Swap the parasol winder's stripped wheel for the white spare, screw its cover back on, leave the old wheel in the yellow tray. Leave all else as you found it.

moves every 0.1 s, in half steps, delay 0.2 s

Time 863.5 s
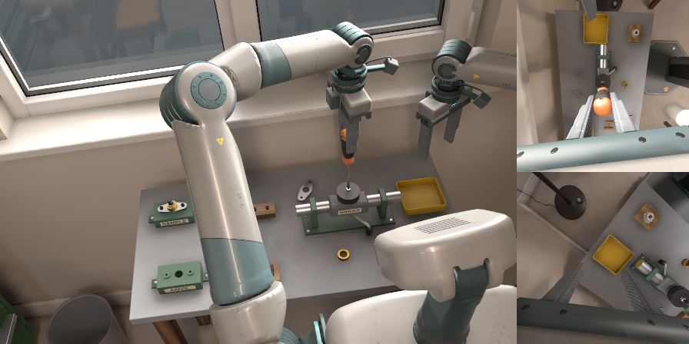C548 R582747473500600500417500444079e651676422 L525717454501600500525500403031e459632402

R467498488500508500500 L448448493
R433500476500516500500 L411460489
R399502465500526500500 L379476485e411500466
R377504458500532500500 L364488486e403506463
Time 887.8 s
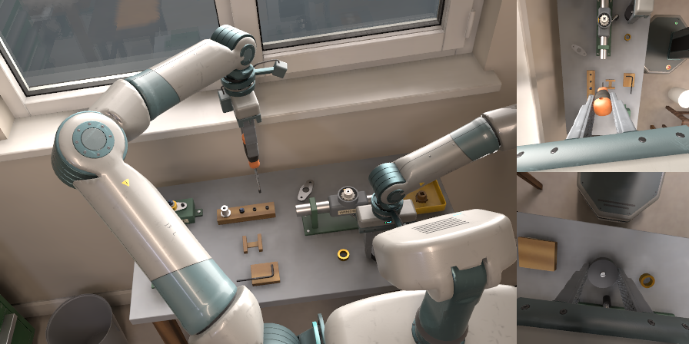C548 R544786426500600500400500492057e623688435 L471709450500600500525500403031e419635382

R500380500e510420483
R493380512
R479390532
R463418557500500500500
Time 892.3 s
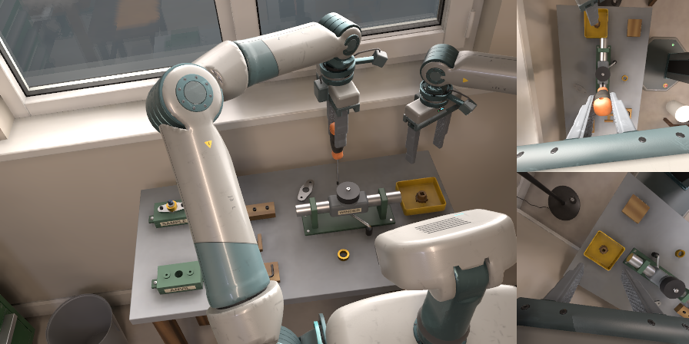C548 R579747472499600500416500446077e649676423 L523712454500600500525500403031e457630400

R507496500 L504498498
hold
R498498496500500500500
R500498497
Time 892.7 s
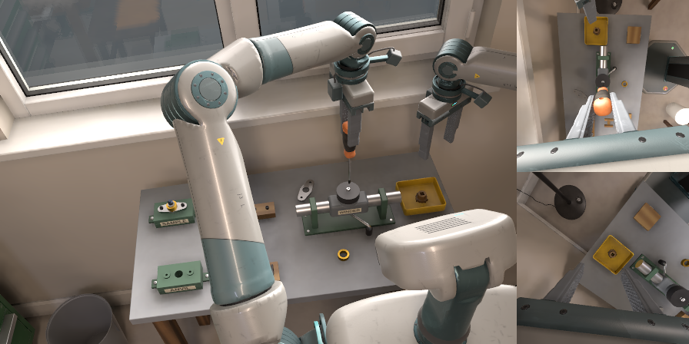C548 R582746473500600500418500443077e651677422 L526712454500600500525500403031e460631401

hold
hold
R497496498 L494498498
hold
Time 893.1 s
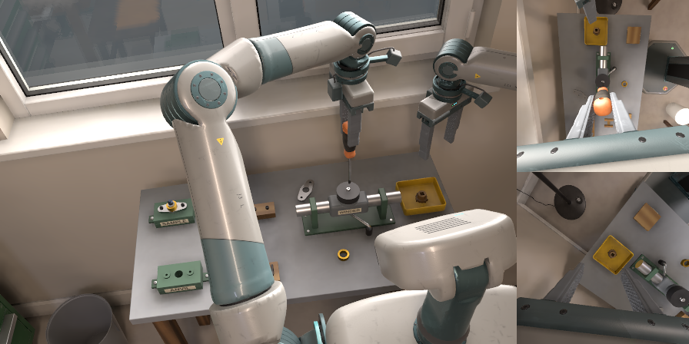C548 R583747473500600500418500443077e651677422 L526712454500600500525500403031e460631401

hold
R497498498
L498498496
hold
hold
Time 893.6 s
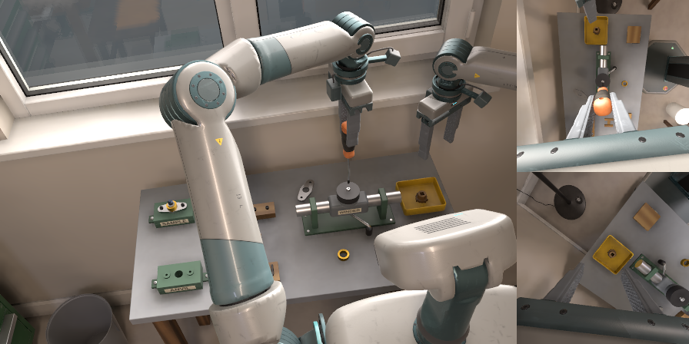C548 R582746473500600500418500443077e651677422 L526712454500600500525500403031e460631401

L497514498
L494528498
L494534498
L497526498
L500514497
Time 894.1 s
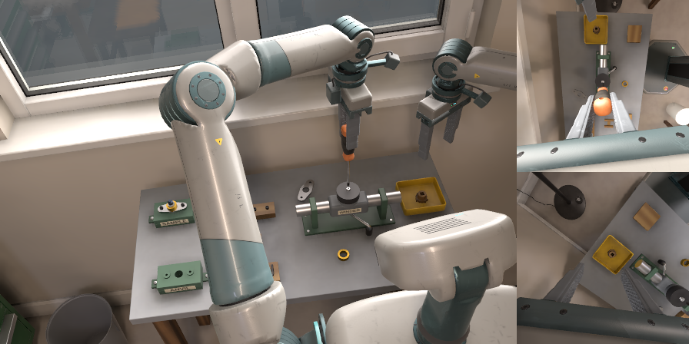C548 R582746473500600500418500443077e651677422 L525715454500600500525500403031e459631402

L498506499500506500500
L498502496502544501500e500514513
L500502500499586502500
L500502500499616502500
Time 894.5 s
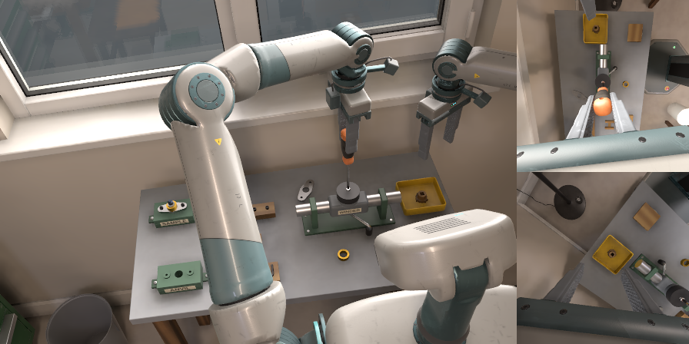C548 R582746473500600500418500443077e651677422 L525717454500600500518500402031e458633403

L500502500499628502500e479550532
L497502498500632500500
L498502499500634500500e481548526
L497502498500634500500
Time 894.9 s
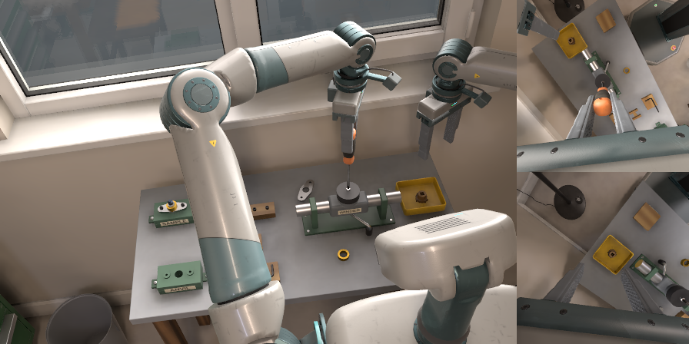C548 R582746473500600500418500443077e651677423 L526717454499600500450500413031e455640407

L497502498500634500500e489546524
L500502500499634502500
L500502500499636502500e495544524
L500502500499636502500
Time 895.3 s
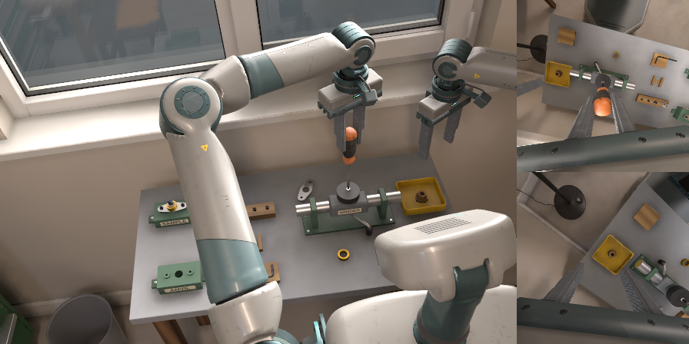C548 R582746473500600500418500443077e651677422 L526717454500600501404500474031e452647411

L498502499500634500500
L498502499500634500500e497540520
L498502499500634500500
L498502499500634500500
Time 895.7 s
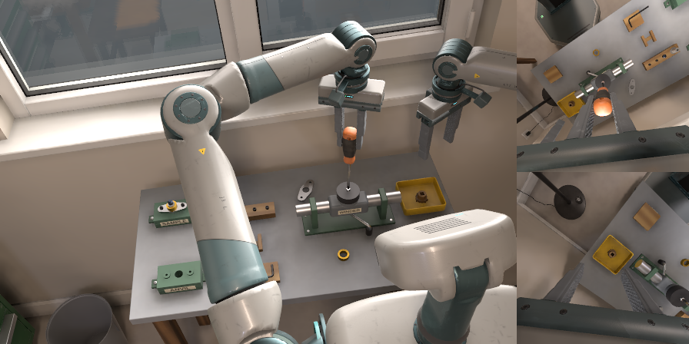C548 R582746473500600500418500443077e651677422 L526717454500600500413500550031e451654414

L501502496502634501500e498536516
L496502495503634500500
L497500498501636498500e498532513
L498500499500636500500
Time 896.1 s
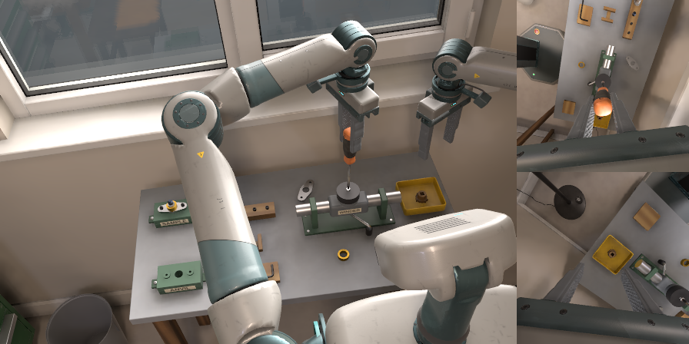C548 R582746473500600500418500443077e651677422 L527717454500600500464500593031e451658416

L498500499500634500500
L498500496503634500500e503530512
L497500498501634498500
L497500498501636498500
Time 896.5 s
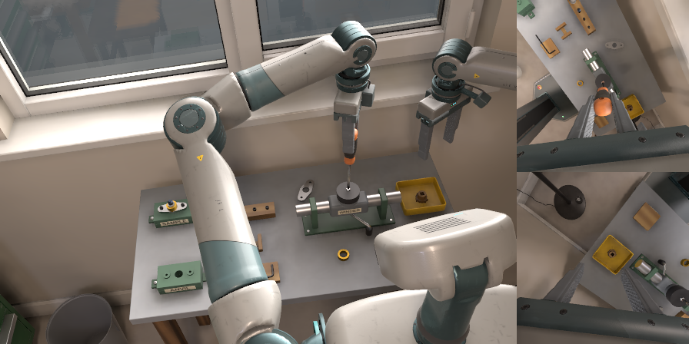C548 R582747473500600500418500443077e651677422 L527717454499600499550501587031e451664419

L498500499501628498500e502532511
L498500499501590498500
L498500499501548498500
hold
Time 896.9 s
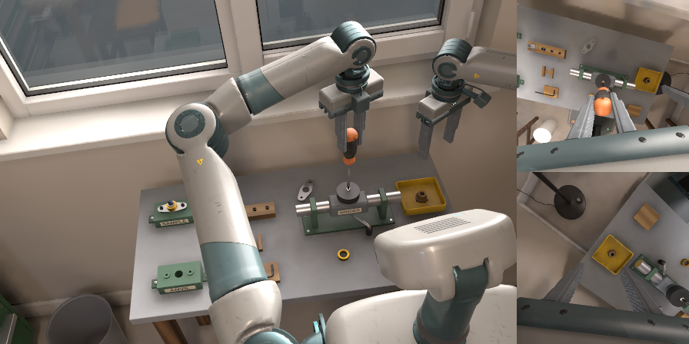C548 R582746473500600500418500443077e651677422 L526717454499600499595501532031e451668420

hold
hold
hold
L498490499e501486496
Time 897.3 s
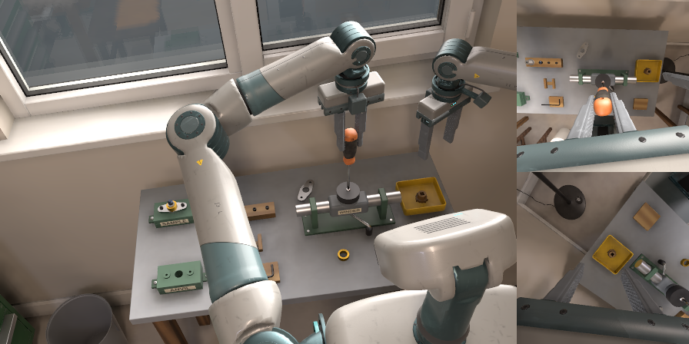C548 R582746473500600500418500443077e651677422 L526717454500600499597501525031e451669420

L501480496503492500500e498470489
L500478497503456500500e502452484
L499484494503416500500e504454485
L500492497500384500500e504464488
L500496500500372500500e506470489
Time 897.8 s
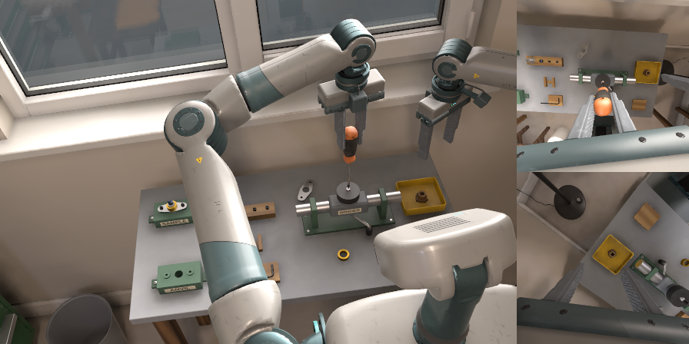C548 R582746473500600500418500443077e651677422 L526715454500600500593500538031e451662418

L502498501500368500500
L500498500500368500500
L498498496501368498500e504472488
L497498498501368498500
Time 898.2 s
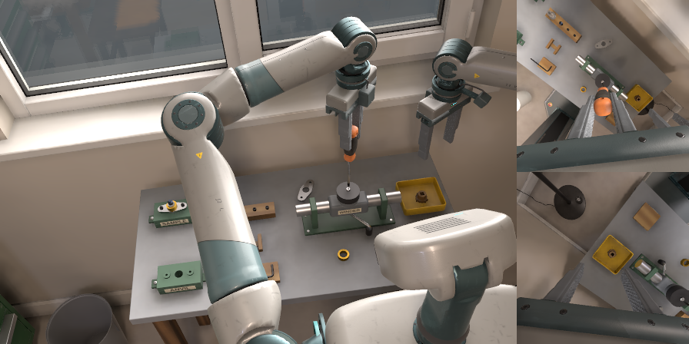C548 R582746473500600500418500443077e651677422 L527715454500600500551500586031e451658416

L497496500500368500500
L497496500500370500500
L500498500500370500500
L498498499500370500500
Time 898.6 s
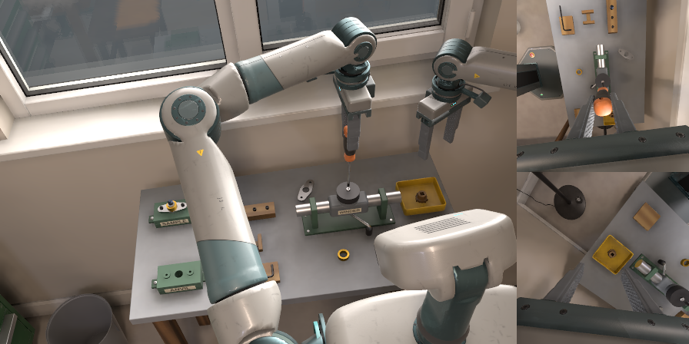C548 R582746473500600500418500443077e651677422 L526715454500600500476500597031e451653414

L498498499500368500500e510472487
L496496499500368500500
L496498499500368500500e511464481
L495498496501368498500
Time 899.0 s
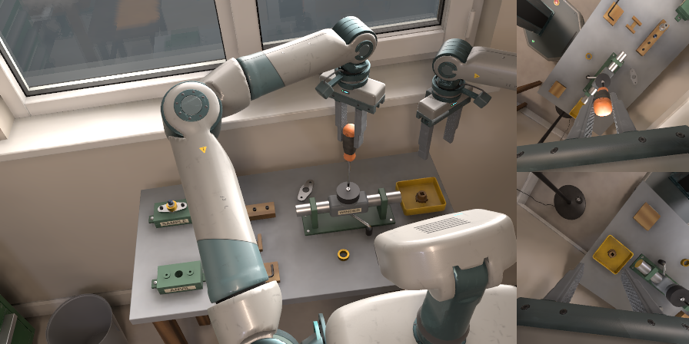C548 R582746473500600500418500443077e651677422 L526715455500600500410500544031e453647411

L495498496501366498500
L497496498500366500500e517462480
L497496498500366500500
L498496496500368500500
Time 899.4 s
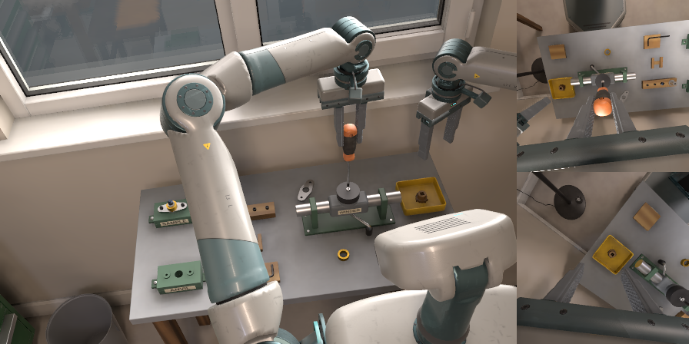C548 R582746473500600500418500443077e651677422 L526715455500600500403500478031e454642408

L498498496500368500500e528460476
L496498495500368500500
L499498494502366501500
L499496494502372501500e535460473
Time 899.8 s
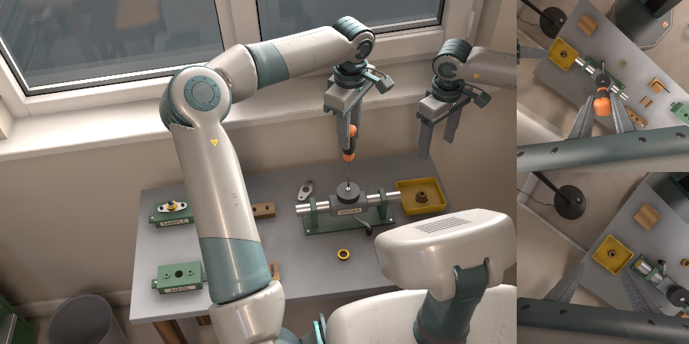C548 R582746473500600500418500443077e651677422 L526715454500600500447500415031e458635404

L498496499500406500500
L495496496501448498500
L495498496
hold
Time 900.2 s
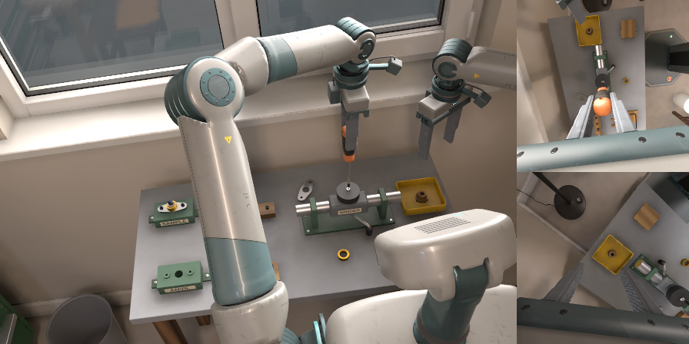C548 R582746473500600500418500443077e651677422 L526715454500600500520500402031e463627399

hold
hold
L498508499
L497516498
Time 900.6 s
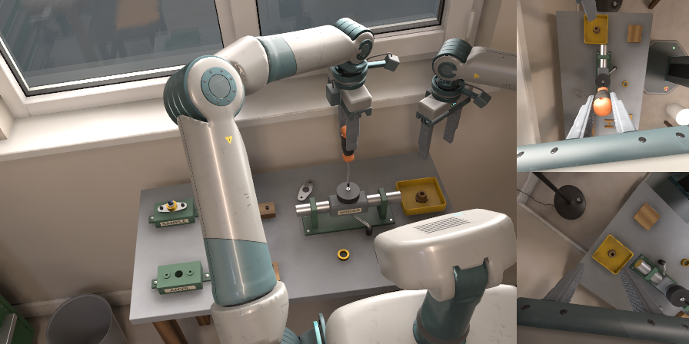C548 R582746473500600500418500443077e651677423 L525715454500600500525500403031e463627398

L497518498
L497512498
hold
L498502499500506500500
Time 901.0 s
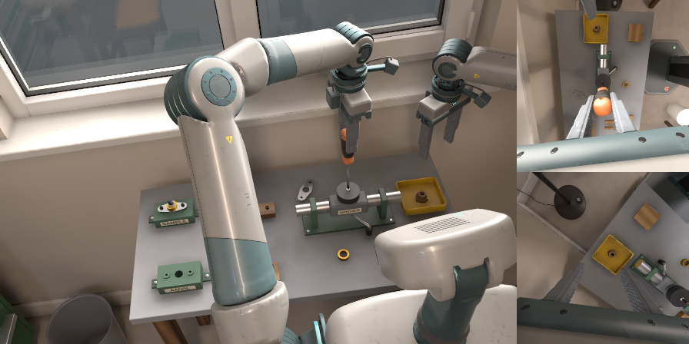C548 R582746473500600500418500443077e651677422 L525717454500600500525500403031e463628399

L498502499500542500500
L497502500500586500500e485532524
L499502502500616500500
L500502500500630500500
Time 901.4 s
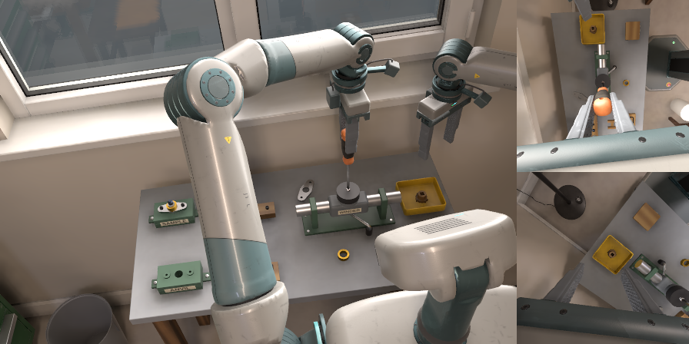C548 R582746473500600500418500443077e651677422 L526717454500600500512500401031e462629400

L500502500500632500500e474552535
L500502500500634500500
L500502500500634500500e477550531
L500502500500634500500
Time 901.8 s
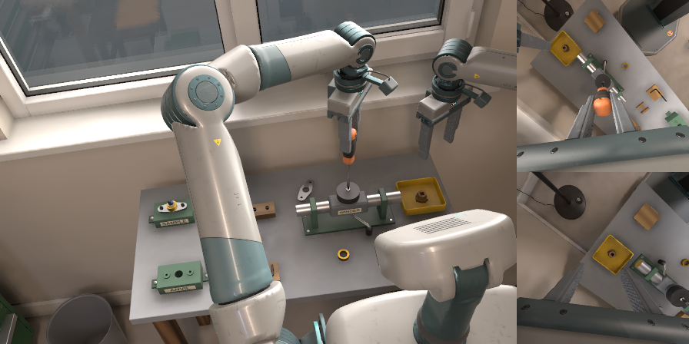C548 R582746473500600500418500443077e651677422 L526717455499600500434500425031e457637406

L497502498501634498500e483548527
L497502498501634498500
L497502498501636498500e486544522
L500502500500636500500
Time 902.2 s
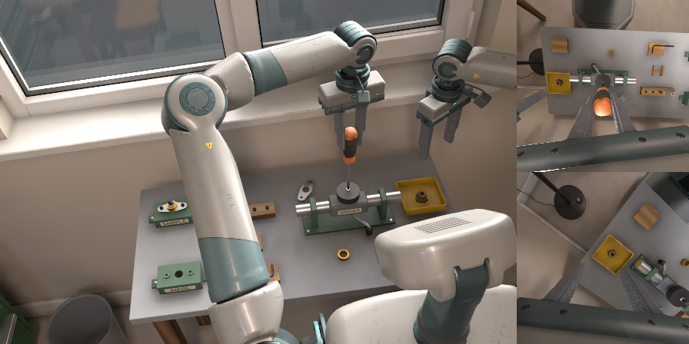C548 R582747473500600500418500443077e651677422 L526718454500600500400500493031e454645410

L500502500500634500500
L500502500500634500500e496542522
L498502499501634498500
L499502494503634500500
